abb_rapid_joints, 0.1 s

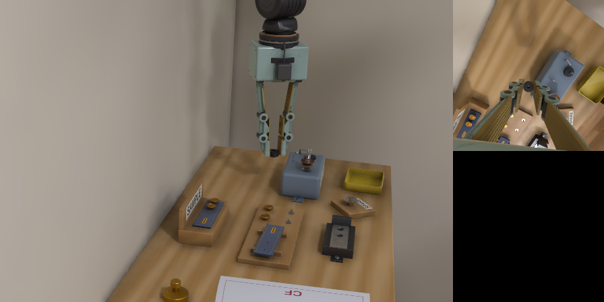R joints 37 37 110 -1 34 -148, 594 -429 963, -3 1 -100, -93 -38 2, 24. Torso joints 150. Camera 417 1122 1507, 17 -92 -34, -98 -20 5
MoveAbsJ [37.0,36.7,110.4,-1.0,34.4,-148.3], vmax, fine, tool0;
g_MoveTo 24.1;
Set_torso [149.6];

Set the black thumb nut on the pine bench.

MoveAbsJ [35.7,40.6,108.4,0.0,31.0,-140.1], vmax, fine, tool0;
g_MoveTo 14.8;
